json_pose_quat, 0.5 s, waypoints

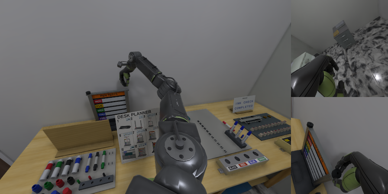R 477 -670 362, 0 1 -100, 95 -33 0, 22, tips 15 27 124, 24 65 125, 6 62 125, -10 43 56, -22 42 51. L 522 565 351, -2 -3 -100, -66 -75 4, 19, tips 17 -23 106, 17 -71 108, 6 -44 74, -10 -40 66, -21 -39 60. Base. Head -66 31. Camera 59 -83 679, 34 -78 -52, -92 -40 0
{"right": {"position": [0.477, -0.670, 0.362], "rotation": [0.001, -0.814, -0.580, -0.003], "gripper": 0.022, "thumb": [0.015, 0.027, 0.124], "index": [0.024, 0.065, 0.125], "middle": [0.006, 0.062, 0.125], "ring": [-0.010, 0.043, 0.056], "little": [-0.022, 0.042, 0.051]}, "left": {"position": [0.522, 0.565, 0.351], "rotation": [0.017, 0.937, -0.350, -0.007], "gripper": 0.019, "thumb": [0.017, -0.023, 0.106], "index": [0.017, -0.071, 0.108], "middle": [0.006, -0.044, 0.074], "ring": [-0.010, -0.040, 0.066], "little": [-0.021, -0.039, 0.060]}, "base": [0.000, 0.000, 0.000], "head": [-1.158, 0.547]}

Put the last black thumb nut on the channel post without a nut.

{"right": {"position": [0.479, -0.686, 0.362], "rotation": [-0.003, -0.783, -0.622, -0.003], "gripper": 0.007, "thumb": [0.018, 0.046, 0.119], "index": [0.022, 0.053, 0.122], "middle": [0.006, 0.056, 0.122], "little": [-0.022, 0.041, 0.051]}, "left": {"position": [0.521, 0.565, 0.351], "gripper": 0.020, "middle": [0.006, -0.044, 0.073], "ring": [-0.010, -0.041, 0.065]}, "head": [-1.155, 0.547]}
